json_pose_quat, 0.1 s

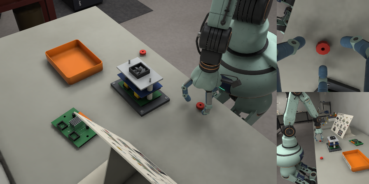R 252 145 29, 1 0 -100, 99 13 1, 68, tips 0 -42 146, 37 21 146, -36 21 146. Base. Camera 751 629 732, -34 -63 -70, -88 48 0
{"arm": {"position": [0.252, 0.145, 0.029], "rotation": [0.004, 0.659, 0.752, 0.004], "gripper": 0.068, "thumb": [0.000, -0.042, 0.146], "index": [0.037, 0.021, 0.146], "middle": [-0.036, 0.021, 0.146]}, "base": [0.000, 0.000, 0.000]}

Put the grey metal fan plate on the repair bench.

{"arm": {"position": [0.260, 0.136, 0.066], "rotation": [0.003, 0.660, 0.752, 0.003], "middle": [-0.037, 0.021, 0.146]}}
